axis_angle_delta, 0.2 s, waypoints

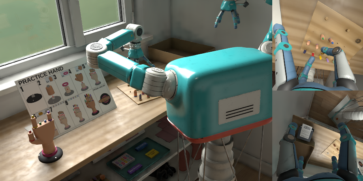R 438 -324 328, 0 0 -100, 0 100 0, 126, tips 0 -73 123, 72 0 123, 0 72 123, -72 0 123. L 488 198 146, -1 1 -100, 98 -19 -1, 28, tips 0 21 123, 95 0 110, 0 -20 123, -92 0 112. Base. Camera -936 692 797, 84 -28 -46, -35 -93 -7

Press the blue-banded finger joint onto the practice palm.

right position: 0.0 0.0 0.0
left position: 2.3 -3.4 -2.2; rotation: -0.37 -0.40 -0.84 0.8; gripper: 2.8; thumb: 0.0 -0.1 0.0; index: 0.1 0.0 -0.1; middle: 0.0 0.0 0.0; ring: -0.4 0.0 -0.3
